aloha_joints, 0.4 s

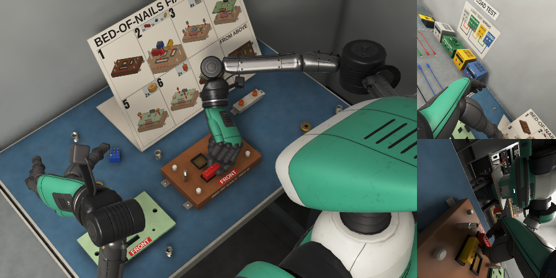R joints 83 39 -81 86 131 -93 -140, 424 -61 44, -1 57 -82, -100 7 6, 1, tips 12 38 123, 15 62 125, 7 45 62, -10 42 56, -22 42 51. L joints 55 32 9 135 44 -115 105, 464 247 360, 62 -67 -40, -64 -73 23, 96, tips 15 12 123, 21 -106 124, 4 -106 125, -13 -107 122, -28 -104 102. Torso joints 236. Camera -102 498 1156, 42 -43 -80, -73 -68 -1
[0.962, 0.565, 0.153, 2.352, 0.762, -2.005, 1.826, 1.00, 0.015, 0.012, 0.123, 0.021, -0.106, 0.124, 0.004, -0.106, 0.125, -0.013, -0.107, 0.122, -0.028, -0.104, 0.102, 1.454, 0.689, -1.417, 1.508, 2.282, -1.618, -2.438, 0.01, 0.012, 0.038, 0.123, 0.015, 0.062, 0.125, 0.007, 0.045, 0.062, -0.010, 0.042, 0.056, -0.022, 0.042, 0.051, 0.236]

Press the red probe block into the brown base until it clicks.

[0.965, 0.565, 0.153, 2.354, 0.763, -2.007, 1.828, 1.00, 0.015, 0.012, 0.123, 0.021, -0.106, 0.124, 0.004, -0.106, 0.125, -0.013, -0.107, 0.122, -0.028, -0.104, 0.102, 1.460, 0.689, -1.409, 1.527, 2.276, -1.623, -2.411, 0.00, 0.018, 0.063, 0.113, 0.020, 0.035, 0.113, 0.007, 0.045, 0.062, -0.010, 0.042, 0.057, -0.021, 0.042, 0.051, 0.235]
